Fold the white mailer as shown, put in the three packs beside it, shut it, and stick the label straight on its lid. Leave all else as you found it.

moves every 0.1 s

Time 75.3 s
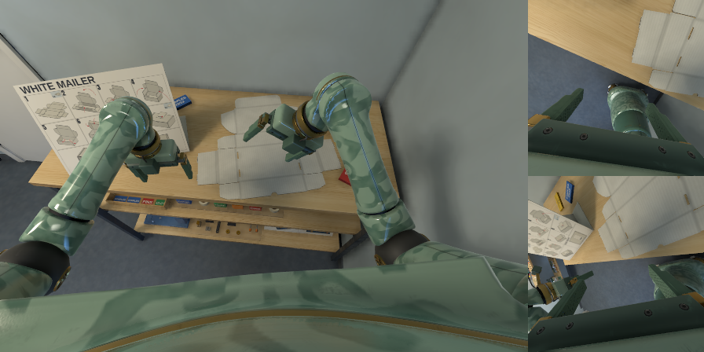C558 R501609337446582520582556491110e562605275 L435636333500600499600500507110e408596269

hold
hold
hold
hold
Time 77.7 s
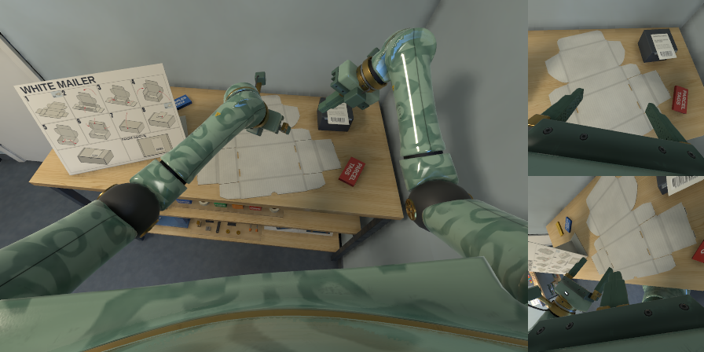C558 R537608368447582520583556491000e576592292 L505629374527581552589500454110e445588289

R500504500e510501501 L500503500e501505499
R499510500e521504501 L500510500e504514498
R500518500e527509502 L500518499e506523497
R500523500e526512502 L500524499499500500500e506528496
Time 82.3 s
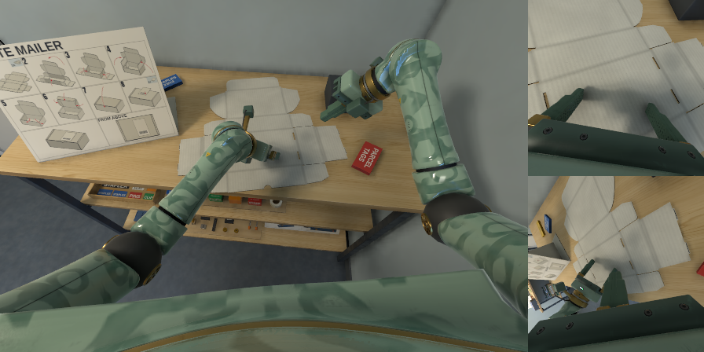C558 R538609362447582520583556491000e582593286 L497644362528580553588500453110e443601272

L468506484499500501500
L473506482498501501500
R499500500 L479506479498503501500
L488506475498505502500
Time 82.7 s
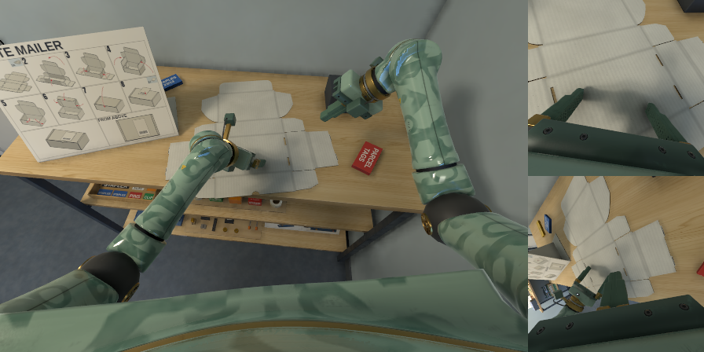C558 R538609362447582520583556491000e581593286 L487644355530579553587500451110e433605265

R500501501 L494506472498507502500
R502509505500500503500 L497506471497508502500
R503517509501500507500 L499506470498509502500
R504522511501500510500 L499506471498509502500
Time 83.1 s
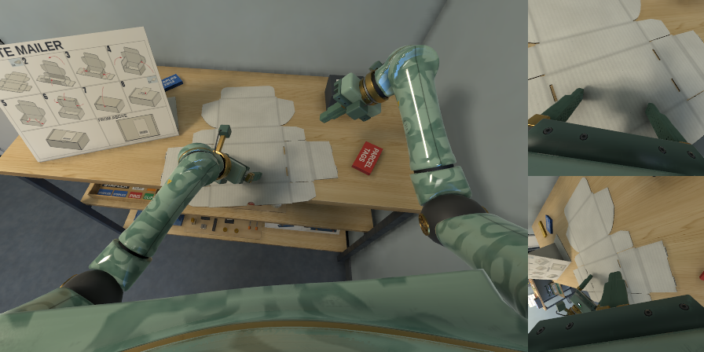C558 R538613364443580520580560491000e580594286 L485644345535580550582500443110e427607257

R505522512501501510500 L499506470498509502500
R505522512501501510500 L499506470498509502500
R504522512501500509500 L499506470498509502500e483500487
R502523510501500510500 L499506470499509502500
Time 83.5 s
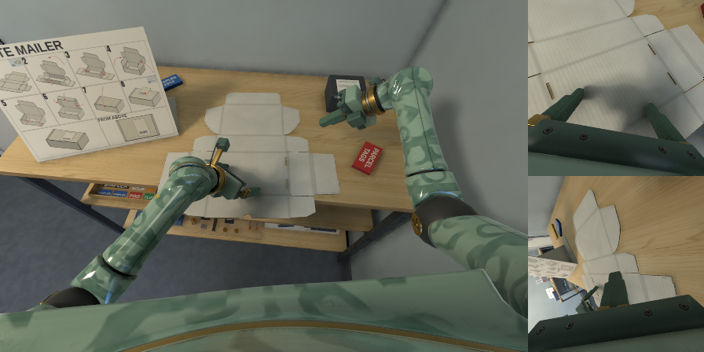C558 R540622369432570521570571492000e577595286 L485644334540580545575499434110e421607251

R499523508502500510500 L499506472499509502500
R496524506502501510500 L500506480
R495522504501501510500
R496514502
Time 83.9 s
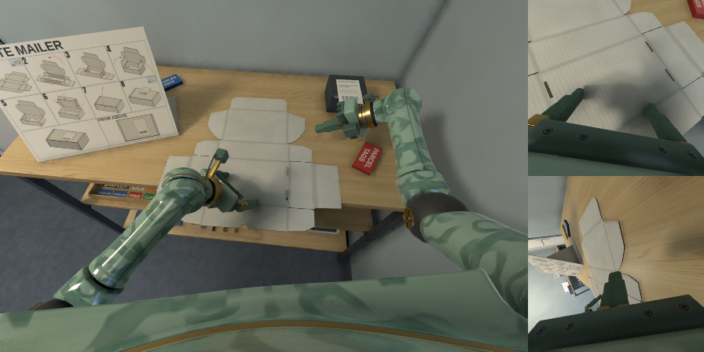C558 R539632372422559522559581493000e574594288 L485644327543580542570500429110e417607248

R499505501501500502500
hold
hold
hold
hold
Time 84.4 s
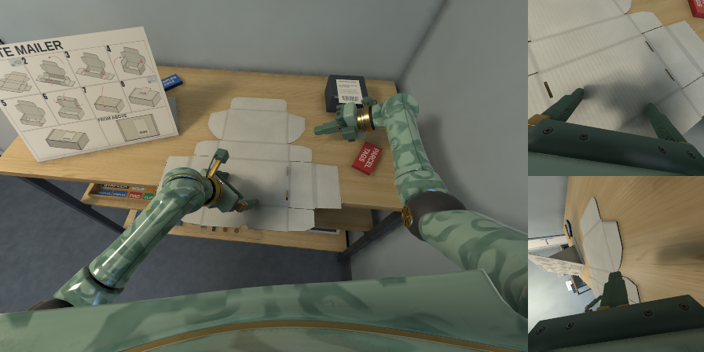C558 R539633372421557523557582494000e574594288 L485644327543580542570500429110e417607248

L496506496499503501500
R499500500 L492507495499504502500
L490508496500504503500
R498500501 L491508497501503505500
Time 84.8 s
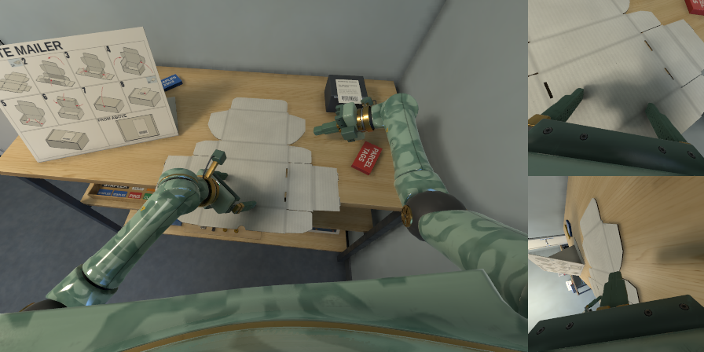C558 R538633372421557523557582494000e573594288 L483644326544579541567501426110e414606248

R498500501 L492508498504501507500
R498500501 L495507498506500509500
R498500500 L495507499507498510500
R497500501 L496507499506498510500
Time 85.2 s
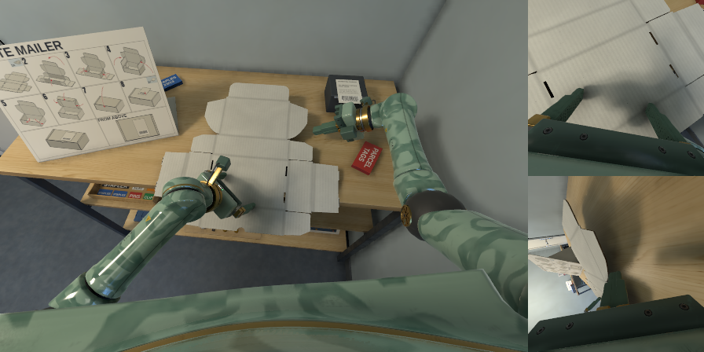C558 R538633372421557523557582494000e573594288 L483644326536579550567515428110e415607245

R492501501499500501500 L496507500506497509500
R485501502499499503500 L496506500505497507500
R474501503499498507500 L496506501502498505500
R465499504500498510500 L496506501
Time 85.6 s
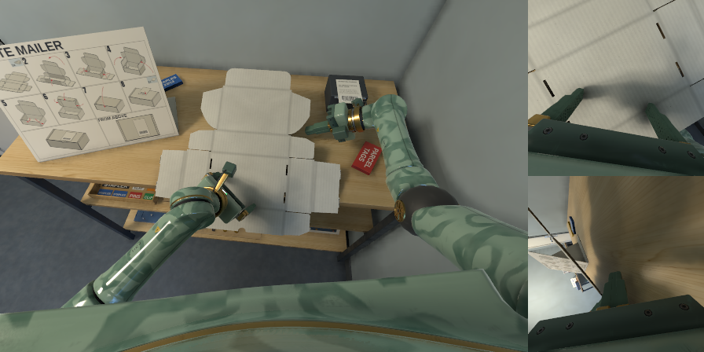C558 R530634373417552521551586494000e570593290 L483644326529577556568524431110e418609242

R459495503500498512500
R461492501500498513500
R474493500501498510500 L496506501497501500500
R488496500501499506500 L497507501495502497500
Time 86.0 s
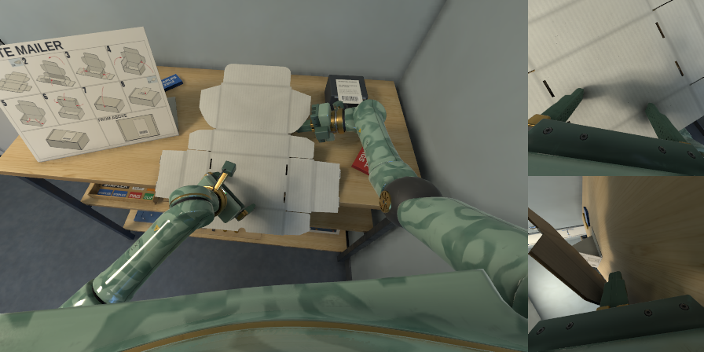C558 R517631374409538519538593496000e563591294 L482644326531578554568522430110e418609243

R496497501 L497508501492503494500
R498497500500500501500 L497508501489503492500
R500497499499499504500 L497508500488502491500
R502496496499498506500 L498508500488501491500
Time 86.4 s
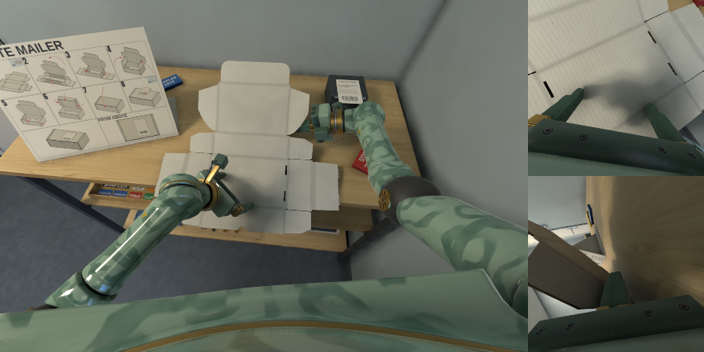C558 R517630373407533518533594496000e563591294 L482644326541579545567508426110e414607246

R502490490500498506500 L498509499491501494500
R500485482500497504500 L498509499
R498483476499496503500e498519477
R498484473498495503500
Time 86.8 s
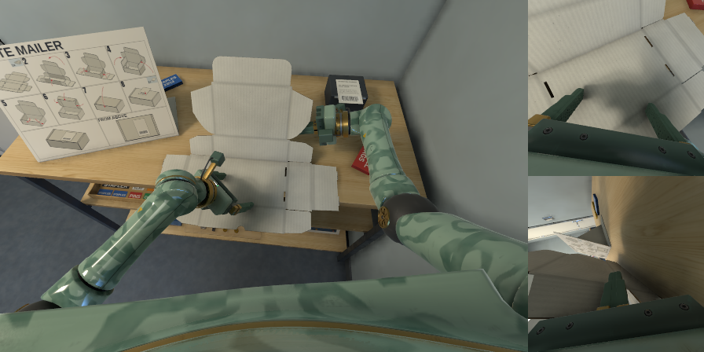C558 R517624365405528514528596497000e563596288 L482644326544580542566503425110e412606247

R497488470498494502500
R496492467498493502500
R494501465498493500500
R493511465498494498500
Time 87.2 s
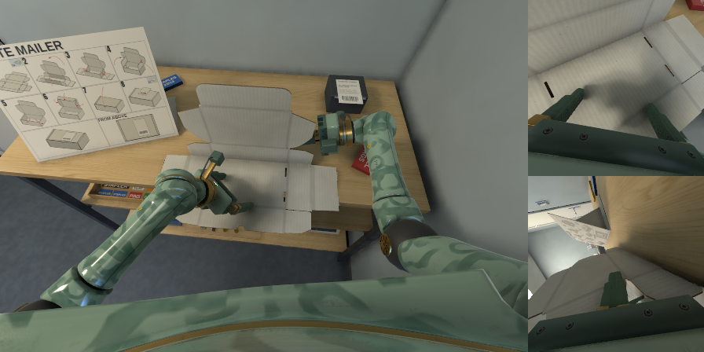C558 R515622352404528505528596497000e564602278 L482644326545580541566502425110e412606248

R491521470498496493500
R491528477498499488500e493510479
R490528483499501484500
R489526488499502483500
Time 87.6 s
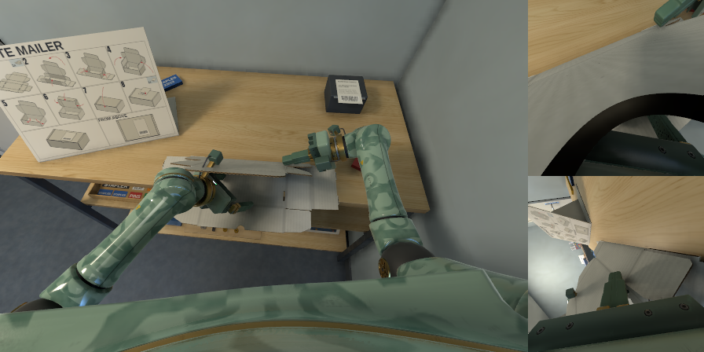C558 R512631343410544504543590495000e563607269 L482644326545580540566500425110e412606248

R491517495499502488500
R496510499499501494500
R502503513501503496500
R510498527503506494500
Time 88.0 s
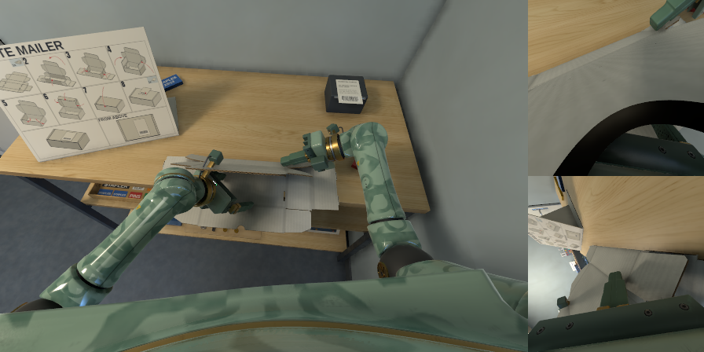C558 R512632345415552507551586494000e563607268 L482644326545580540566500425110e412606248

R523501531506510492500
R533504528508512491500e504500500
R538510522508513491500e504503493
R536512520508513493500e503503492
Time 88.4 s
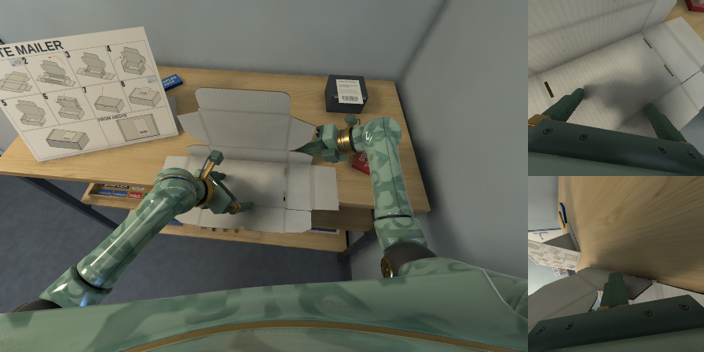C558 R525635355424559526560580493000e564607269 L482644326545580540566500425110e412606248

R523509513506508495500
R509504505
R502501502501501499500
hold
